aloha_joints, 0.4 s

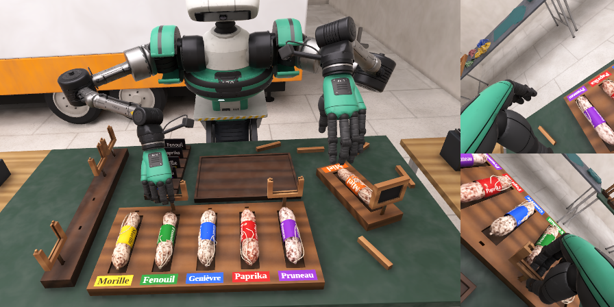R joints 82 64 -81 122 53 -64 53, 499 -171 902, -1 2 -100, 98 20 -1, 9, tips 15 32 124, 21 58 125, 4 55 125, -13 51 122, -28 53 110. L joints 90 47 -52 98 62 -94 39, 580 215 1110, 0 0 -100, -100 1 0, 96, tips 15 12 123, 21 -106 124, 4 -106 125, -13 -107 122, -28 -104 102. Torso joints 230. Base. Camera 1141 22 1485, -82 -2 -57, 1 100 -5
[1.564, 0.825, -0.915, 1.708, 1.074, -1.642, 0.684, 1.00, 0.015, 0.012, 0.123, 0.021, -0.106, 0.124, 0.004, -0.106, 0.125, -0.013, -0.107, 0.122, -0.028, -0.104, 0.102, 1.432, 1.115, -1.415, 2.126, 0.933, -1.118, 0.927, 0.10, 0.015, 0.032, 0.124, 0.021, 0.058, 0.125, 0.004, 0.055, 0.125, -0.013, 0.051, 0.122, -0.028, 0.053, 0.110, 0.230, 0.000, 0.000, 0.000]

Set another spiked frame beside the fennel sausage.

[1.564, 0.825, -0.915, 1.708, 1.074, -1.642, 0.683, 1.00, 0.015, 0.012, 0.123, 0.021, -0.106, 0.124, 0.004, -0.106, 0.125, -0.013, -0.107, 0.122, -0.028, -0.104, 0.102, 1.430, 1.112, -1.416, 2.124, 0.930, -1.118, 0.929, 0.16, 0.016, 0.029, 0.124, 0.021, 0.061, 0.125, 0.004, 0.059, 0.126, -0.013, 0.056, 0.122, -0.028, 0.057, 0.110, 0.230, 0.000, 0.000, 0.000]
